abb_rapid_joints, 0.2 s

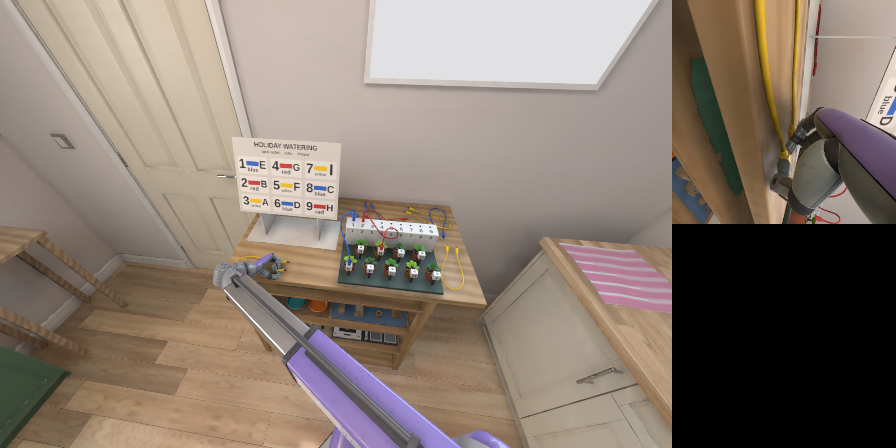R joints -67 78 284 -61 -90 41, 494 580 909, 23 -75 -62, 96 27 3, 0, tips 18 38 103, 19 60 103, 7 33 79, -8 29 72, -16 31 63. Torso joints 700. Base. Head 18 43. Camera 34 200 1686, 70 23 -68, 31 -95 0
MoveAbsJ [-67.0,78.2,283.9,-60.7,-89.9,40.6], vmax, fine, tool0;
g_MoveTo 0.0;
Set_thumb [17.5,38.3,103.5];
Set_index [19.0,59.8,103.1];
Set_middle [6.7,32.8,79.3];
Set_ring [-8.1,29.4,71.9];
Set_little [-16.5,31.1,62.8];
Set_torso [700.0];
Set_base [0.0,0.0,0.0];
Set_head [18.3,42.6];

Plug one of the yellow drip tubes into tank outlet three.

MoveAbsJ [-66.9,79.7,279.4,-60.8,-90.7,39.1], vmax, fine, tool0;
Set_thumb [20.0,56.4,90.1];
Set_index [22.7,42.5,91.2];
Set_middle [6.7,31.8,75.3];
Set_ring [-8.1,28.4,67.9];
Set_little [-16.5,30.1,58.8];
Set_base [0.0,-0.1,0.0];
